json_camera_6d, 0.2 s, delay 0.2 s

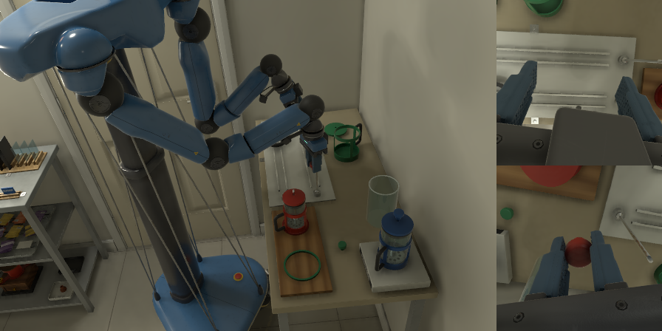R 216 0 1389, 13 76 63, -38 -55 74, 26. L 194 -188 1539, 53 66 54, -9 67 -74, 88. Base. Camera 1136, -12 -77 -63
{"right": {"position": [0.216, 0.000, 1.389], "rotation": [-0.917, 0.332, -0.219, -0.378, -0.554, 0.742], "gripper": 0.026}, "left": {"position": [0.194, -0.188, 1.539], "rotation": [0.844, -0.342, -0.412, -0.088, 0.670, -0.737], "gripper": 0.088}, "base": [0.000, 0.000, 0.000]}

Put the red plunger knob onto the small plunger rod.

{"right": {"position": [0.219, -0.002, 1.391], "rotation": [-0.918, 0.329, -0.222, -0.378, -0.552, 0.743], "gripper": 0.000}, "left": {"position": [0.198, -0.189, 1.542], "rotation": [0.846, -0.341, -0.410, -0.089, 0.668, -0.739], "gripper": 0.088}, "base": [-0.057, -0.030, -0.101]}
